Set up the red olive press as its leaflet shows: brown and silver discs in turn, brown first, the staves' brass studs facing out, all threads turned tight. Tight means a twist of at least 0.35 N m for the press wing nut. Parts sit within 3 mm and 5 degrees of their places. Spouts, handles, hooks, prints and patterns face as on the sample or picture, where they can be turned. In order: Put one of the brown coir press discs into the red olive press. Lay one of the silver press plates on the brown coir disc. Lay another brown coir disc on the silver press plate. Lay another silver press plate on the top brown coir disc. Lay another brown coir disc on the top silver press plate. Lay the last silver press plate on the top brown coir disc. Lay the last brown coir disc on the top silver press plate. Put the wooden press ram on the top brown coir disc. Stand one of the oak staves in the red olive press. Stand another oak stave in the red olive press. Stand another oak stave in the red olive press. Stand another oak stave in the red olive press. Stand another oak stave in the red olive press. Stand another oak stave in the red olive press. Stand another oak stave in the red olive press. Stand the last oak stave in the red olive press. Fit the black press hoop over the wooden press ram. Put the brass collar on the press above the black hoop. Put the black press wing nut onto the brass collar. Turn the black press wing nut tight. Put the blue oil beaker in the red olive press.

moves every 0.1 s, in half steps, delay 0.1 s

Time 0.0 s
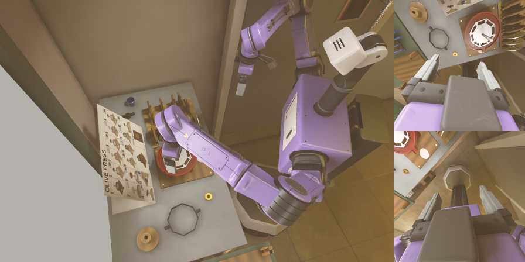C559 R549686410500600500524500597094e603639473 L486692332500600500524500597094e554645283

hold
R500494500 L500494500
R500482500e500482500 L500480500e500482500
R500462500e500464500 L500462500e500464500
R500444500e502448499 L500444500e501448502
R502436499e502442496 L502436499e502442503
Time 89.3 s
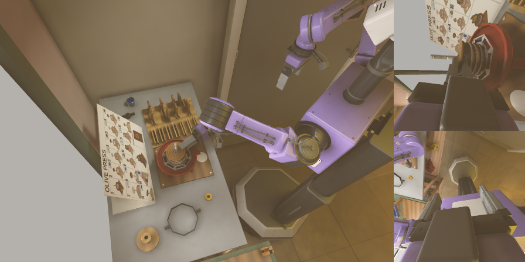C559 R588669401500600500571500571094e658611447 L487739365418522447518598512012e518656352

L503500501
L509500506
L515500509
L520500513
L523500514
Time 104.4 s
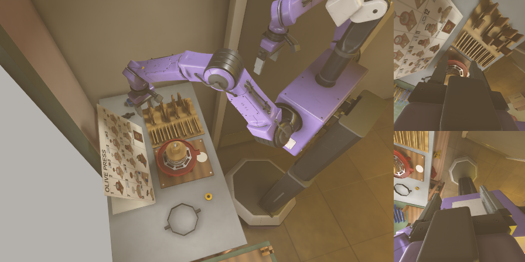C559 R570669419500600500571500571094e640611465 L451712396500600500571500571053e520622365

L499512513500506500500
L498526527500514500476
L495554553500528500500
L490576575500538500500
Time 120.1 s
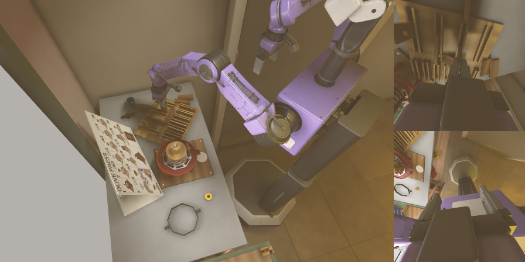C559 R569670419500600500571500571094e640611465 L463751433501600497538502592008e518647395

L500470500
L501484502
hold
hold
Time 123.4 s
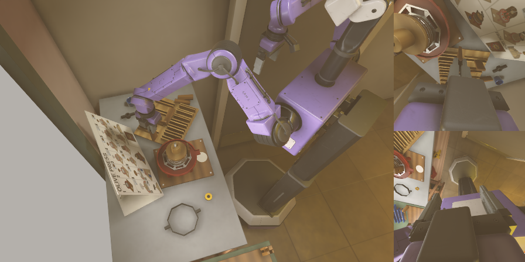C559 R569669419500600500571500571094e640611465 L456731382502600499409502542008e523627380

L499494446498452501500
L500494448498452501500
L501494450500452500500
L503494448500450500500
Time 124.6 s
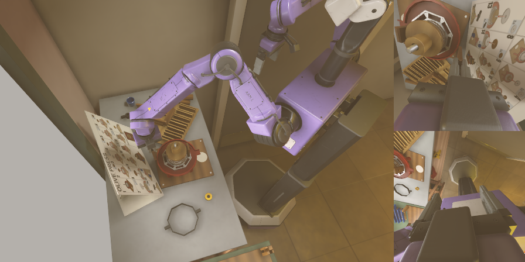C559 R569669419500600500571500571094e640611465 L458728357501600500409501458008e523624377

L541494474498450501500e522488512
L549496481500450500500e526488514
L553498483500450500500
L556502484500452500500
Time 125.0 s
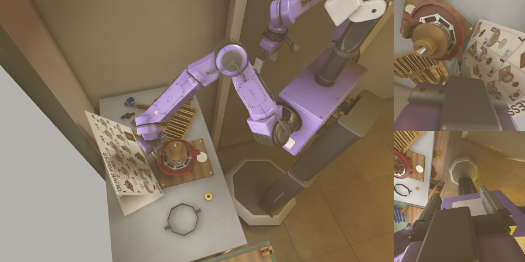C559 R569669419500600500571500571094e640611465 L464727352500600500425500434008e527622379

L554506485500454500500
L544516487500464500500
L528524492500476500500
L514522496
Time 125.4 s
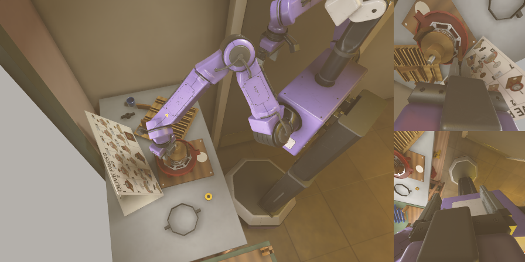C559 R569669419500600500571500571094e640611465 L473728350500600500446500416008e531621381

hold
hold
hold
hold
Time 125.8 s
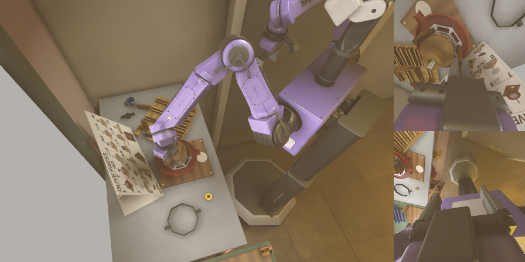C559 R569670419500600500571500571094e640611465 L475731349500600500450500413008e530621381

hold
L500506504
L502514511
L502524511
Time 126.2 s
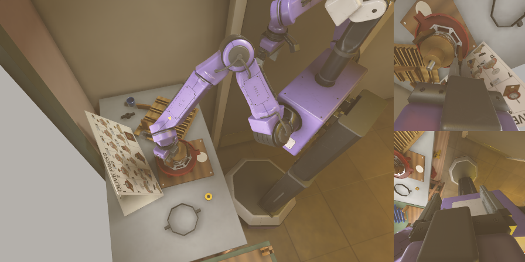C559 R570669419500600500571500571094e640611465 L475731349500600500450500414008e530621381

L501528509
L500530504
L498526501
L500518500
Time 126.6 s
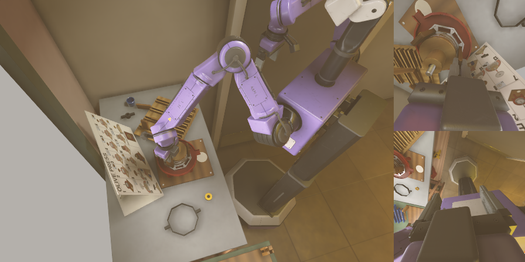C559 R569669419500600500571500571094e640611465 L475735351500600500450500414008e528623381

hold
hold
hold
L500500500500500500516
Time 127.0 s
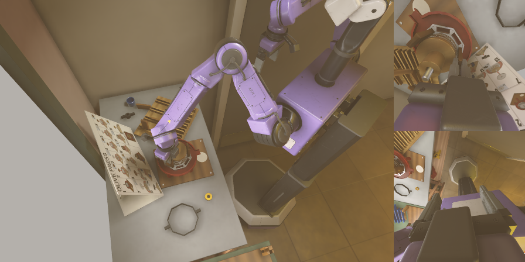C559 R569669419500600500571500571094e640611465 L475738351500600500450500414008e527624381

L500500500
hold
hold
hold
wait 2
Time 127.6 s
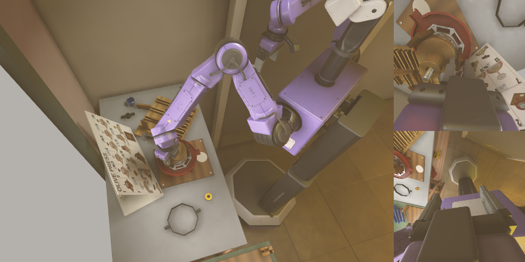C559 R569669419500600500571500571094e640611465 L475738351500600500450500414024e527624381

hold
hold
hold
hold
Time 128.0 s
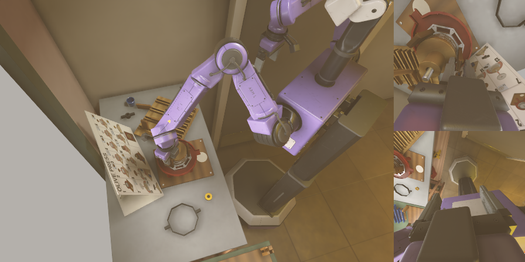C559 R569669419500600500571500571094e640611465 L475738351500600500450500414024e527624381

hold
L500482500
L498466501500502500500
L491454508500514500500
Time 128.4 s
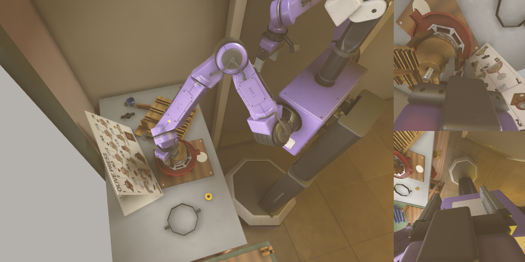C559 R569669419500600500571500571094e640611465 L475737351500600500450500414024e527623381

L484458515499528498500
L473468522499542498500
L468482525499546498500
L466492524500548500500
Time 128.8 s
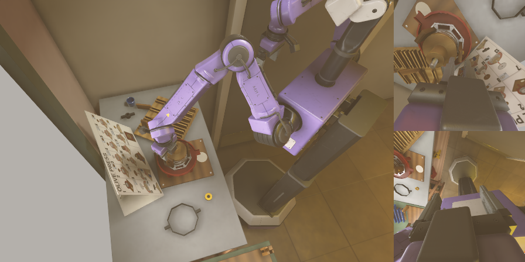C559 R570669419500600500571500571094e640611465 L473730353500600500439500421024e530621381

L468498525502548499500e488508496
L468500525502548499500
L470500524502548499500
L468502525500548500500
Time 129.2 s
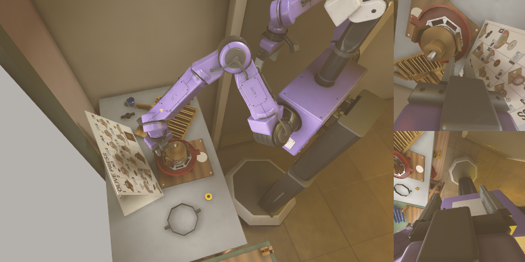C559 R569670419500600500571500571094e640611465 L467729357501600500419501441024e529622380

L468504525500548500500
L467506526500548500500
L468506525502548499500
L468506525502548499500
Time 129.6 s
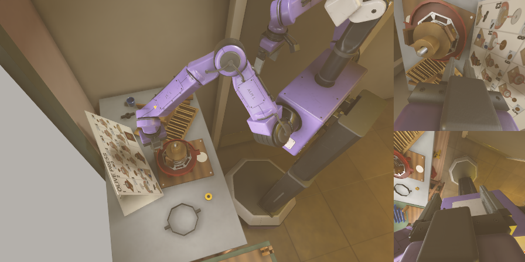C559 R569669419500600500571500570094e640611465 L462730361501600500406501466024e526624379

L468506525502548499500
L469506526500548500500
L471506525500548500505
L472508527500548500500
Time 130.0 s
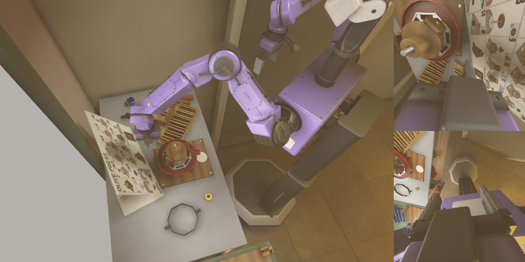C559 R569669419500600500571500571094e640611465 L457731365502600500400502493024e522626377

L472506527502548499500
L475508528502548499500
L475506528500548500500
L478508528500548500500
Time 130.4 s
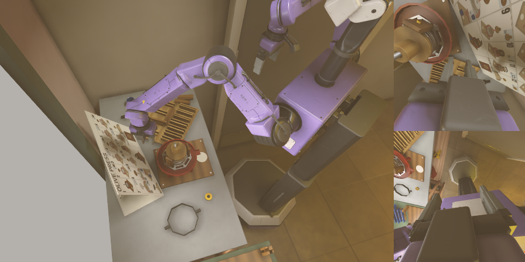C559 R569669419500600500571500571094e640611465 L452732370502600500402503522029e519628376

L477506531500548500500
L478508533502548499500
L480508532501548497500
L482508531501548497500
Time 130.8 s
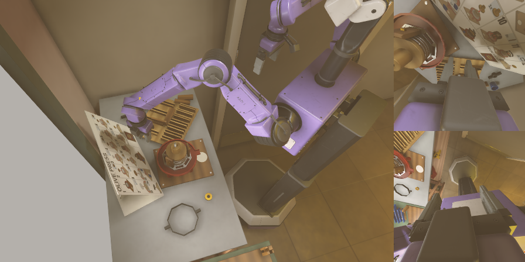C559 R569669419500600500571500571094e640611465 L448734376503600499414503551029e515632375

L483506532500548500500
L485508533500548500500
L486508535500548500500
L487508536502548499500
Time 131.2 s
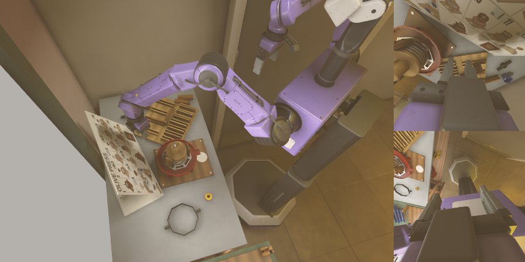C559 R569669419500600500571500571094e640611465 L445735381503600498432504573029e513634375

L487508536502548499500
L489508535502548499500
L492508536500548500500
L494508539500548500500e494516513
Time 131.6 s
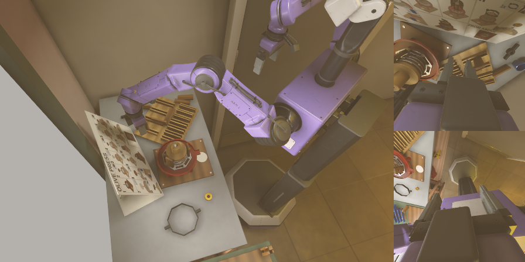C559 R569669419500600500571500571094e640611465 L443736387503600498452504588029e511637375

L495508541500548500500e495516515
L496508543502548499500
L497510540502548499500
L496510538502548499500
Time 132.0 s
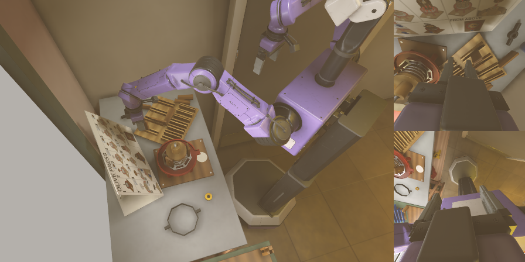C559 R569669419500600500571500571094e640611465 L442738393503600497479504598029e510639377

L496510538500548500500
L497512540500548500500
L495512541500548500500
L496516543501546497500
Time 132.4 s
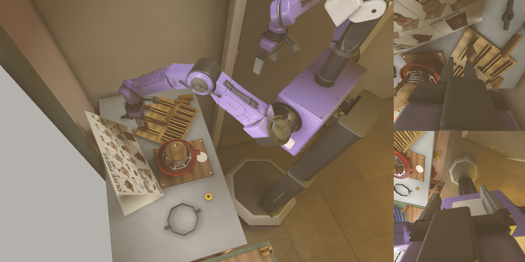C559 R569669419500600500571500571094e640611465 L441740401502600496511503599029e508643379

L496518538501544497500
L498526530502536499500
L498528520500526500500
L499522510
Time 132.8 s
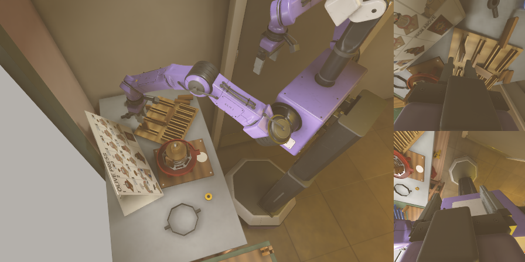C559 R569669419500600500571500571094e640611465 L440742406503600496533503595029e507647380

hold
hold
hold
L503512498501500502500
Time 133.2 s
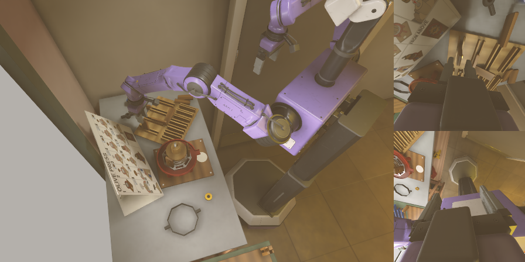C559 R569669419500600500571500571094e640611465 L440745408502600496538503592029e506649381

L506526498502500503500
L508536497
L503536498
L502526499
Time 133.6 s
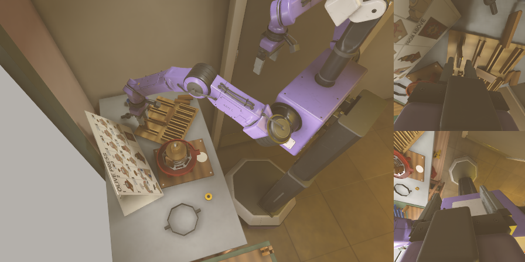C559 R569669419500600500571500571094e640611465 L441749407501600496538503592029e506650381

hold
L500504500
L502500499500502500471
hold
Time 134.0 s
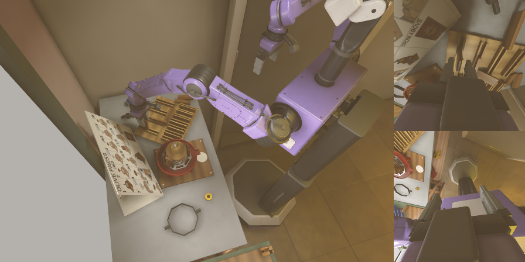C559 R569669419500600500571500571094e640611465 L441752407501600496538503592026e506652381

hold
hold
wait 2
L500484500
L499470503
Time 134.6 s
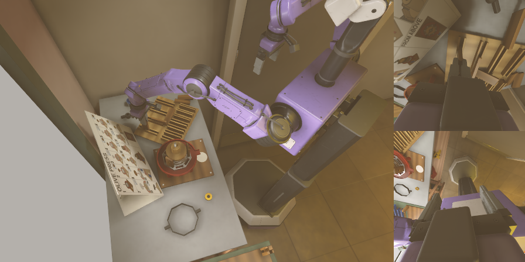C559 R569669419500600500571500571094e640611465 L441752407501600496539503592008e506651381

L499458503
L501458502
L500468500
hold
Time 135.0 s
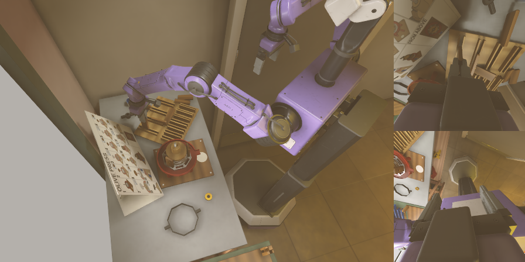C559 R569669419500600500571500571094e640611465 L441746407501600496539503592008e507648381

hold
hold
hold
hold
L502486499500498500500
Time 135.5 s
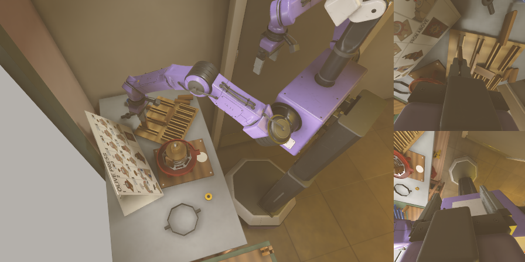C559 R569670419500600500571500571094e640611465 L441744407501600496539503592008e507647380

L502474496500494500500
L505468482500480500500
L510470470500466500500
L512474459501456502500
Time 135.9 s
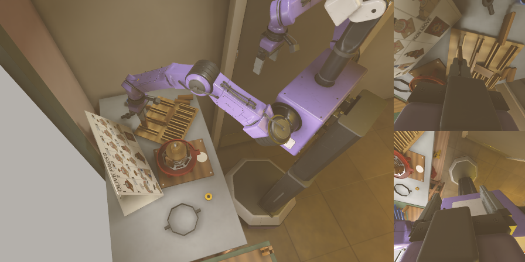C559 R569670419500600500571500570094e640611465 L441741407501600496535503593008e508645380

L513478454501452502500
L513484454500452500500
L513486454500450500500
L513486454500450500500
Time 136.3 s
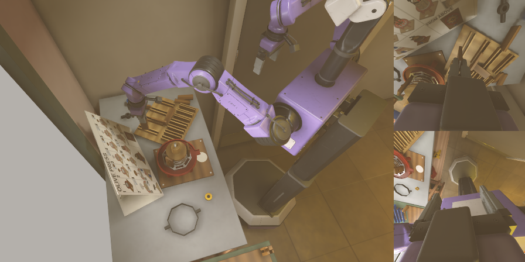C559 R569669419500600500571500571094e640611465 L443738399501600497510502600008e510639377

L513486454500450500500
L513486454500450500500
L513486454500452500500
L513488454498452501500
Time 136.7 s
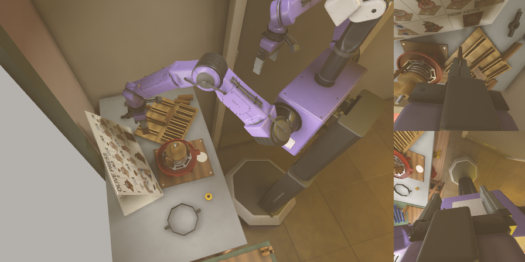C559 R569670419500600500571500571094e640611465 L445735392502600498480502598008e513634376

L512488455498452501500
L512488455498450501500
L513488456501450502500
L514490455500450500500
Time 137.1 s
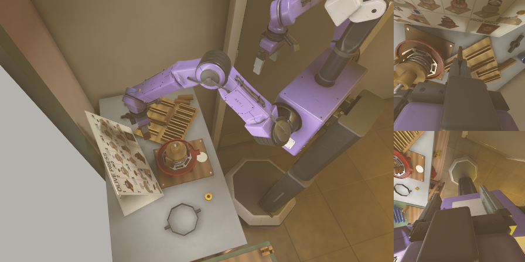C559 R569669419500600500571500571094e640611465 L447733384502600498453502588008e515631375

L516490454500452500500
L515488457500452500500
L517488459500452500500
L517488459498450501500
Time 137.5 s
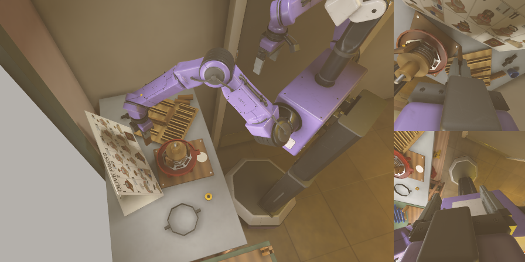C559 R569669419500600500571500571094e640611465 L450732376502600499430502571008e517628373

L518490458498450501500
L519490459499450503500e516488506
L520490461501452502500e518488505
L522490464501452502500
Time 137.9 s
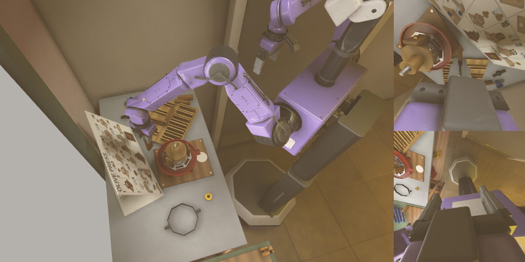C559 R569669419500600500571500571094e640611465 L453730369501600499412502548008e520625373

L525490465500452500500
L527490468500450500500
L531490471500450500500
L535492478500450500500
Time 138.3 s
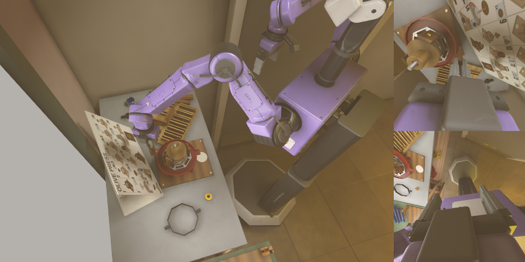C559 R569669419500600500571500570094e640611465 L457728363501600500402501521008e523623374

L540494482500452500500
L544498484498452501500
L545504486498454501500
L536516489500462500500
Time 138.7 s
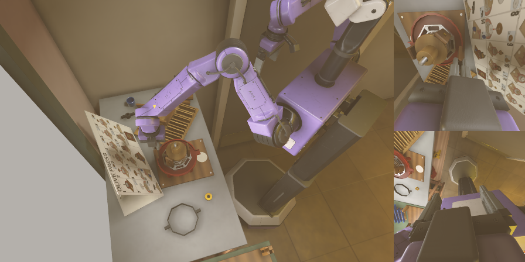C559 R569669419500600500571500571094e640611465 L463727360500600500400500493008e527621376

L525524494500474500500
L512522497
L503514498
hold
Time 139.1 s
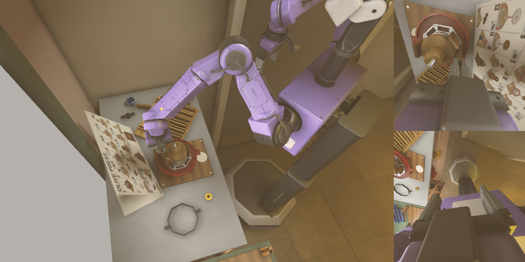C559 R570669419500600500571500571094e640611465 L468730358500600500403500475008e529621378

hold
hold
L505506504
L509514506
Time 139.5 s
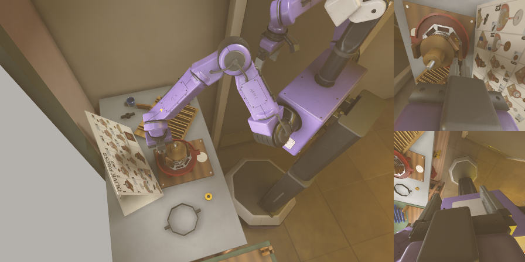C559 R569669419500600500571500571094e640611465 L468731358500600500403500474008e528621378

L509524506502500499500
L507528503
L503530501
L500528500
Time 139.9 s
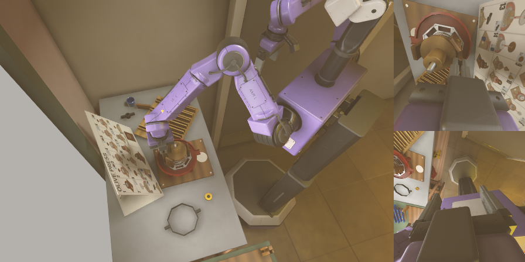C559 R569669419500600500571500571094e640611465 L469734359501600500403501474008e527622378

L500520500
hold
hold
hold
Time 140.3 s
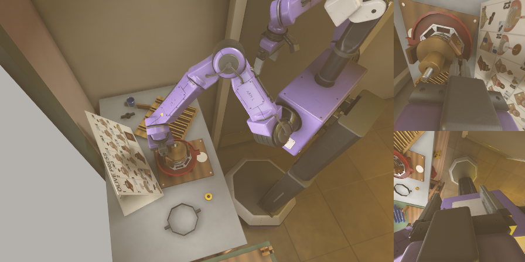C559 R569669419500600500571500571094e640611465 L469738359501600500403501474008e525623377

hold
L500500500500500500500
L500500500500500500516
hold
hold
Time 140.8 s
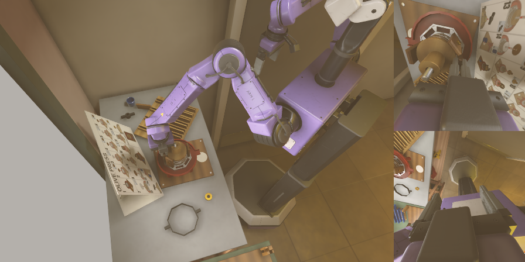C559 R569669419500600500571500571094e640611465 L469738359500600500403500474020e525623377

hold
hold
hold
hold
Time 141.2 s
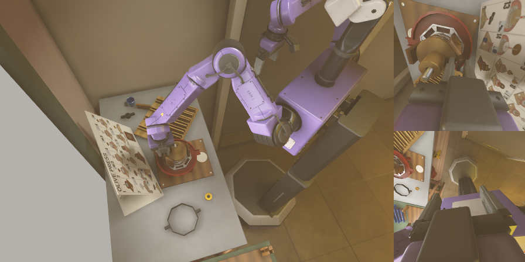C559 R569669419500600500571500571094e640611465 L469738359500600500403500474024e525623377

hold
L502482499
L502458499
L501420502
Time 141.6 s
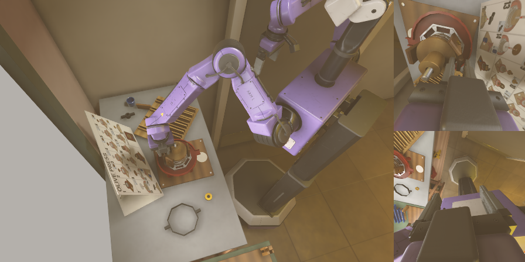C559 R569670419500600500571500571094e640611465 L469737359500600500403500474024e527622377

L501390502
L501368502
L502360499
L502360499e564468497
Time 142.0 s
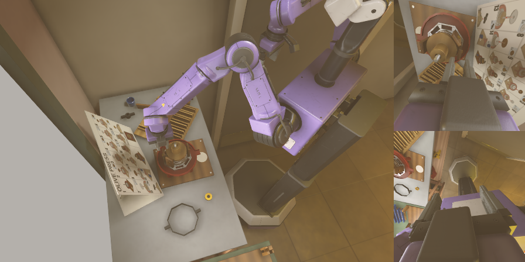C559 R569670419500600500571500571094e640611465 L469721359500600500403500474024e535617377

L500366500
L500388500
L500418500
L500454500
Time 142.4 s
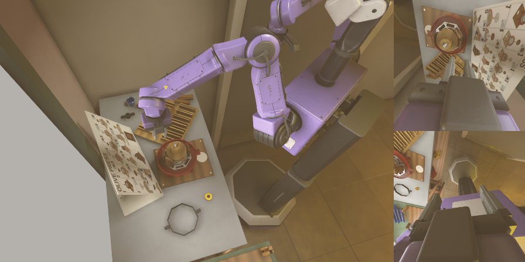C559 R569669419500600500571500571094e640611465 L469699359500600500403500474024e545612376

hold
hold
hold
L500500500
